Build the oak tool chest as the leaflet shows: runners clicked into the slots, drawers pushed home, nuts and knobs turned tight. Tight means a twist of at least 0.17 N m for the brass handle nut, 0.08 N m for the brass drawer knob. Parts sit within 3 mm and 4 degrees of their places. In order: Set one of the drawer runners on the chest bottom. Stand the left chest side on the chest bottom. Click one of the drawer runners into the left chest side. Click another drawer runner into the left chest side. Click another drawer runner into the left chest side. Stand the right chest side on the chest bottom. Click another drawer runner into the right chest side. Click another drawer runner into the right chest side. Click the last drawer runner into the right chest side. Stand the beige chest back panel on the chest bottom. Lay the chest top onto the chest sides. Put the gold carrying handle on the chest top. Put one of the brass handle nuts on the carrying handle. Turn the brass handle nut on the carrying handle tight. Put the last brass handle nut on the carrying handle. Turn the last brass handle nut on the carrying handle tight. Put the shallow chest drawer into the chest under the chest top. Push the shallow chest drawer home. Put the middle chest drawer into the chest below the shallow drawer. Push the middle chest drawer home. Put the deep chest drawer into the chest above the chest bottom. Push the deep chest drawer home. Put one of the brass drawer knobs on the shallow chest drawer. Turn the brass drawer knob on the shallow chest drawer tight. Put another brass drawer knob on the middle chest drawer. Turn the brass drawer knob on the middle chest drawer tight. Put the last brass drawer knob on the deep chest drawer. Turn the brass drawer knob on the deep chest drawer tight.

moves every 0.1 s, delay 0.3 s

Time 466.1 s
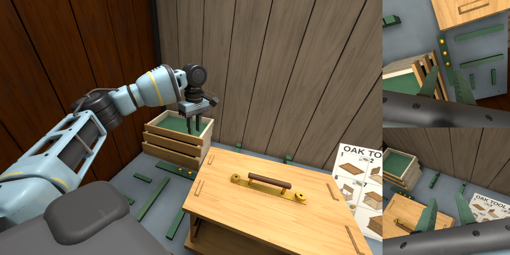C531 R615519338487573567598500520034e607526242 L502582380501600495424498435030e438544344 E537531

L472508542501489501500e512496500
L473509540502488500500e516498501
L475510538503487500500
L479513531503486501500
L485518521503486501500
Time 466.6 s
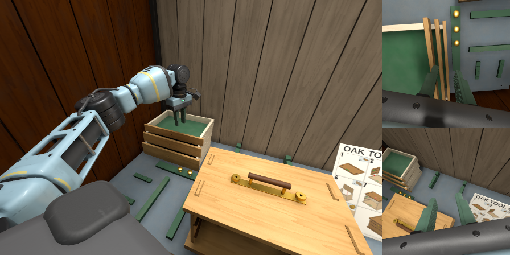C531 R615519338487573567598500520034e607526242 L486586403501600496438497422030e441544344 E537531

L492522512502490501500
L498524505501495500500
L501518501
hold
hold
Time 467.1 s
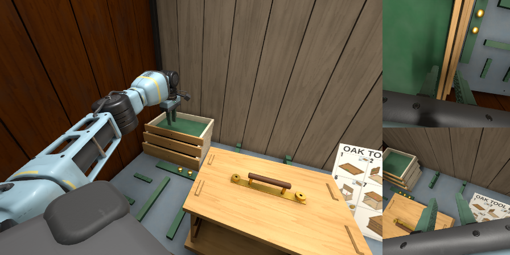C531 R615519338486573567598500520034e607527242 L475594417500600499458500409030e450547345 E537531

hold
L499506500
L497513501500500501500
L496519501500499501500
L497521501
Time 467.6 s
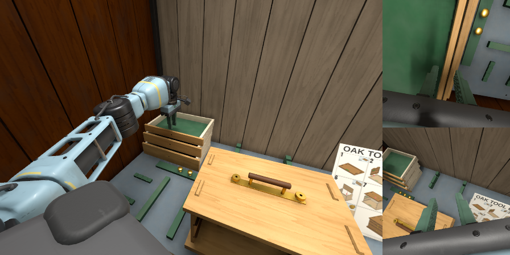C531 R615519338486573567598500520034e607527242 L475599417500600500459500409030e450549345 E537531

L498522500
L500522500
L500519500
L500514500
hold
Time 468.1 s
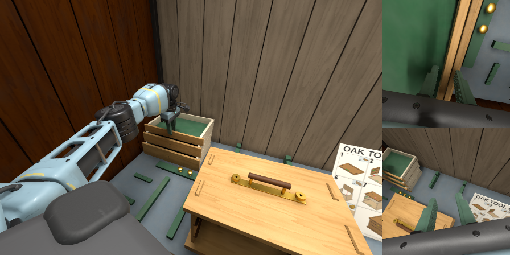C531 R615519338486573567598500520034e607527242 L474608417499600500460500408030e449554345 E537531

L500502500
hold
hold
L500501500500500500470
hold
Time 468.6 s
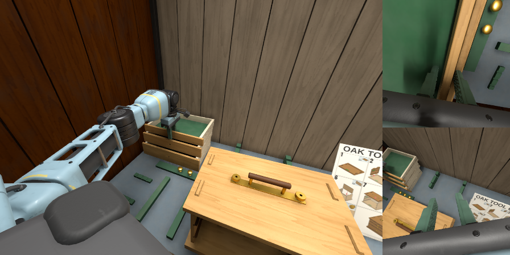C531 R615519338487573567598500520034e607527242 L474614417499600500460500408029e449557345 E537531

hold
hold
hold
hold
hold
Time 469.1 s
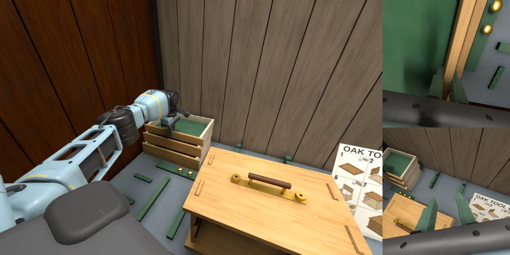C531 R615519338486573567598500520034e607527242 L474614417499600500460500408012e449557345 E537531

hold
L501489498
L504477494
L513467484501500500500e478484501
L520465473501500500500e472484499
L523468466500500500500e475488498
L524470465e480491498
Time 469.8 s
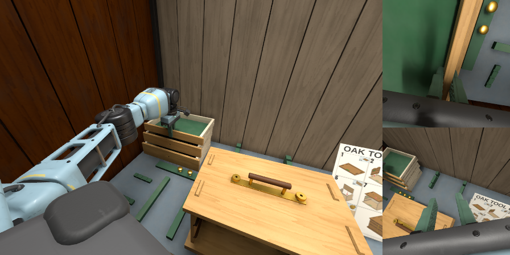C531 R615519338486573567598500520034e607526242 L474610415498600499460498408012e447555344 E537531

L525472464e485492498
L525472462e489491498
L524473461501499499500e492491498
L524475460e496492499
L525476459e499493499
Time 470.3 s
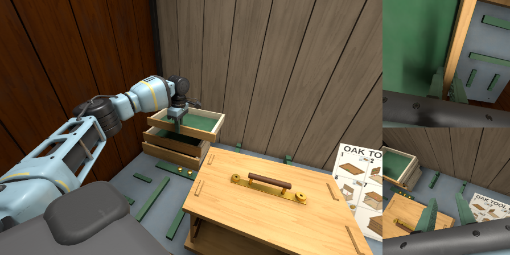C531 R615519338486573567598500520034e607526242 L487594398497600498461497408012e436548343 E537531

L524476459e501492500
L523478458e503493500
L523481457500500499500e506493500
L524479456e508487499
L523483456e508483499
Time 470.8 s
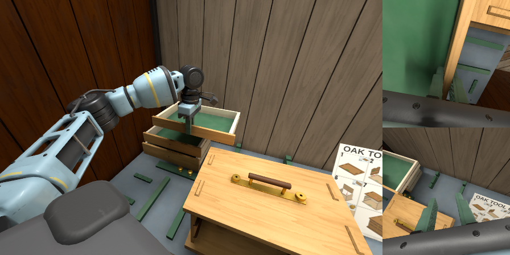C531 R615519338487573567598500520034e607526242 L500582377497600498462497408012e435544343 E537531

L522485455e510485499
L521486455e514491500
L521486454e516490499
L520490453501500499500e517486498
L520490452e517479496
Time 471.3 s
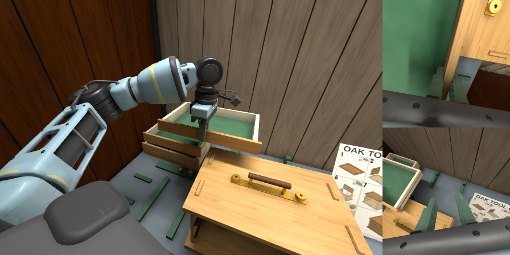C531 R615520338486573567598500520034e607527242 L512573353497600497462496407012e440538343 E537531

L519493452502500499500e520482496
L517494452e522487496
L517495452e525488495
L516498452502500498500e527489494
L515500453e529490493
